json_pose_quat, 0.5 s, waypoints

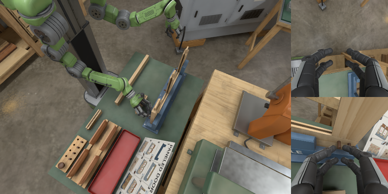R 594 -210 65, 87 -20 -46, -3 -94 34, 14, tips 18 -15 146, 18 15 147, -18 11 146, -18 -11 146. L 496 391 170, 25 24 -94, 97 -7 25, 34, tips 19 25 146, 18 -25 146, -18 -26 147, -18 25 147. Base. Camera 712 -497 972, -19 38 -91, 88 47 1
{"right": {"position": [0.594, -0.210, 0.065], "rotation": [0.160, 0.851, 0.073, 0.495], "gripper": 0.014, "thumb": [0.018, -0.015, 0.146], "index": [0.018, 0.015, 0.147], "middle": [-0.018, 0.011, 0.146], "ring": [-0.018, -0.011, 0.146]}, "left": {"position": [0.496, 0.391, 0.170], "rotation": [0.001, 0.708, 0.683, 0.180], "gripper": 0.034, "thumb": [0.019, 0.025, 0.146], "index": [0.018, -0.025, 0.146], "middle": [-0.018, -0.026, 0.147], "ring": [-0.018, 0.025, 0.147]}, "base": [0.000, 0.000, 0.000]}

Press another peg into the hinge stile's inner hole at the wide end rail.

{"right": {"position": [0.584, -0.209, 0.067], "rotation": [0.160, 0.850, 0.073, 0.496], "gripper": 0.005, "thumb": [0.018, -0.011, 0.146], "index": [0.018, 0.010, 0.147], "middle": [-0.018, 0.009, 0.146], "ring": [-0.018, -0.010, 0.147]}, "left": {"middle": [-0.018, -0.025, 0.146]}}
